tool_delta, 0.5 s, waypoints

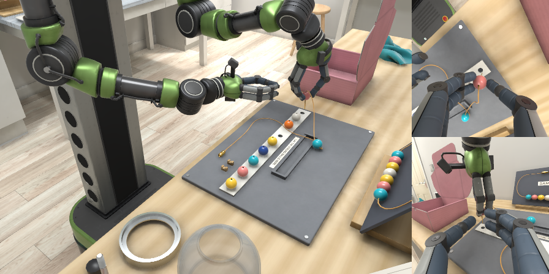R 185 438 841, 100 0 -7, -7 0 -100, 14, tips 0 -16 145, 12 15 146, -12 15 146. L 281 451 833, 0 100 -1, 98 0 20, 16, tips 0 18 145, 12 -16 146, -12 -16 147. Base. Camera 523, 0 59 81, 100 0 0

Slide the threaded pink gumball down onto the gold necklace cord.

R501547471500500500501t500500500i500501500m500500500 L417461436500500507486t500496499i500503499m500503499 B500500500
